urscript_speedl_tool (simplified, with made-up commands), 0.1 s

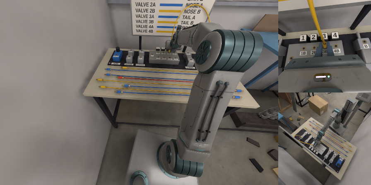R 243 371 715, 6 67 74, 100 0 -9, 13. Base. Camera 454, 0 79 61, 100 0 0

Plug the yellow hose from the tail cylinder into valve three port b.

speedl(in_tool([-0.033, -0.001, 0.043, 0.00, 0.00, 0.00]), a=5)
rq_move(254)
set_base([0.000, 0.000, 0.00])
